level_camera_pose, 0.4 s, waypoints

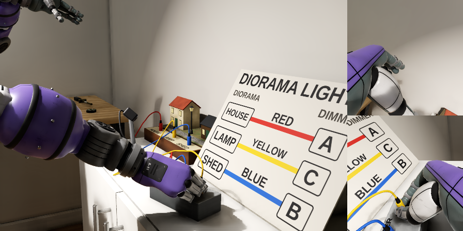R 49 302 691, 58 60 56, 70 0 -72, 0, tips 17 36 124, 16 56 125, 6 45 63, -11 43 56. L -352 -52 1299, 78 60 -17, -30 13 -94, 96, tips 15 12 123, 21 -106 124, 4 -106 125, -13 -107 122. Base. Camera 1159, 0 22 98, 100 0 0
R512576423558560556570500428000t500500500i500500500m500500500r500500500 L412487575578560483470513406096t500500500i500500500m500500500r500500500 B500500500

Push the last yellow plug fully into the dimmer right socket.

R512576423557560556570500428000t501525489i505476488
